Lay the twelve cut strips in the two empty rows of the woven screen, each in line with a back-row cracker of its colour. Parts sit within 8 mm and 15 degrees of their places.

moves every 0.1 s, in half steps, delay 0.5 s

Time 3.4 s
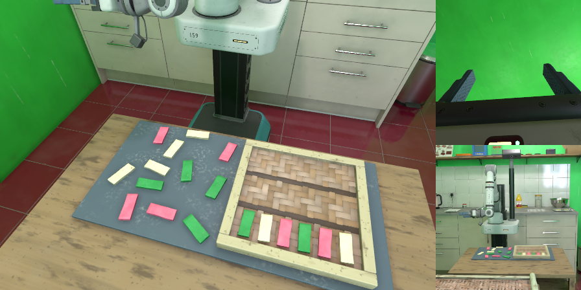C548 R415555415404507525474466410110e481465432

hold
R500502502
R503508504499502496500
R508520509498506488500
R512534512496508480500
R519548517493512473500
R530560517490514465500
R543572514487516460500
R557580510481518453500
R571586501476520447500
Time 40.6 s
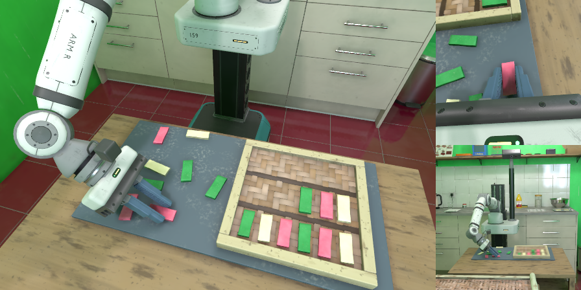C548 R473612309569569479471500404022e460523395

R502472500500502500500
R510460500500510500500
R523452502500518500500
R537458503500528500500
R547468503500534502500
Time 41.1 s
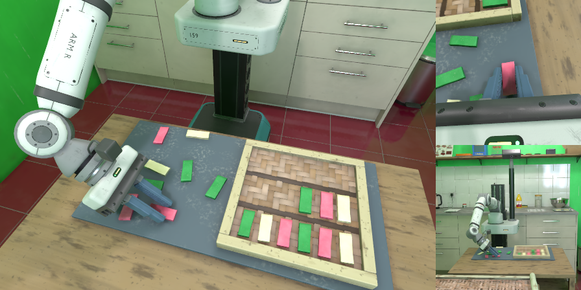C548 R473611309569569479471500404021e461522395

R552480505500538502500
R552484505500540500500
R552488505500540500500
R550492505500538500500
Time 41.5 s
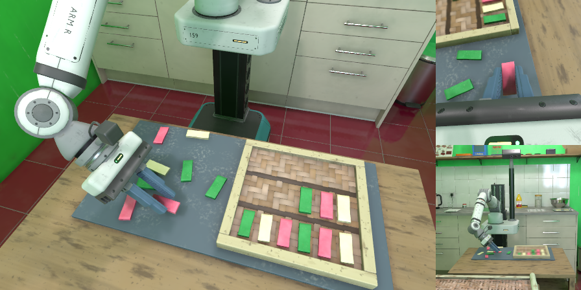C548 R477602309566569470459500409021e464510399

R550494505500538502500
R550496505500540502500
R552498505500540500500
R550498505500540500500
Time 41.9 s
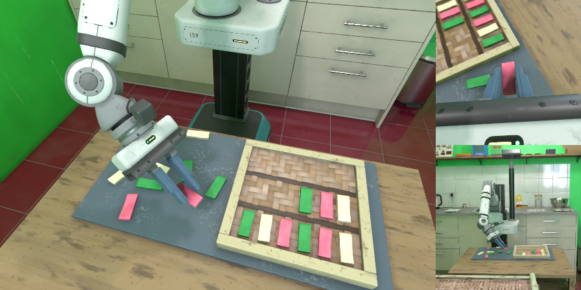C548 R489599310555569453435500424021e473496403

R548500505500538500500
R548500505500538502500
R543502504500536502500
R541502503500532500500
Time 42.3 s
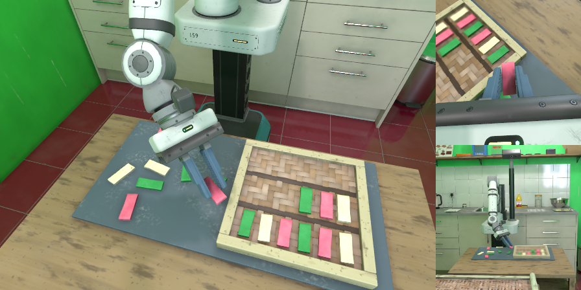C548 R499598311539569439416500446021e484488407

R537502503500530500500
R537502503500530500500
R538504505500532500500
R537506503498532500500
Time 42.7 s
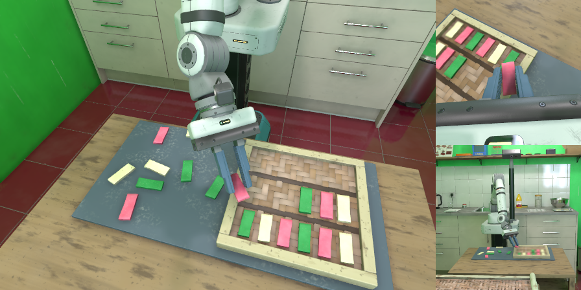C548 R509598312521569431404499471021e496484409

R537506503498532500500
R537506503500532500500
R538506505500532500500
R534508506500530500500
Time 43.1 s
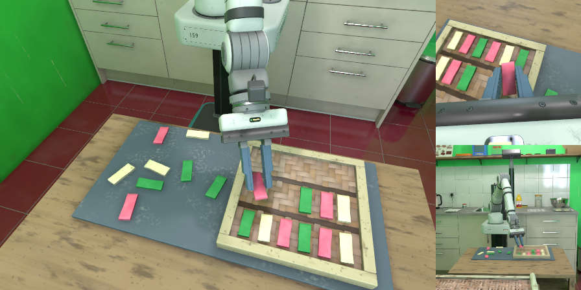C548 R518599313506569428400500492021e506484410

R525508504500522500500
R515506503500514500500
R506502501
R502500502500502500500
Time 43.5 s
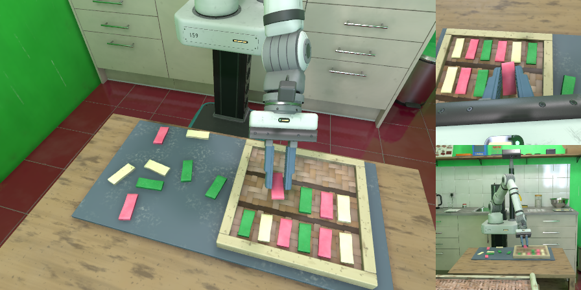C548 R526600314489569428401500515021e517486410

hold
hold
R498512498
R495526497
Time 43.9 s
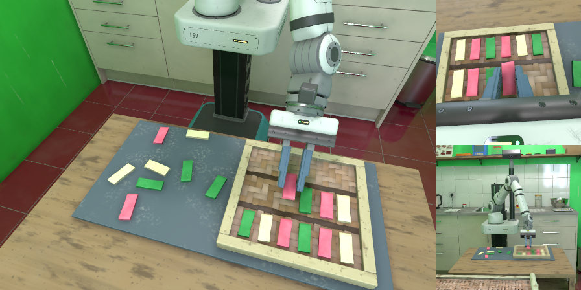C548 R530602315481569430404500526021e522489409

R495532497
R498528498
R502520498
R506510497
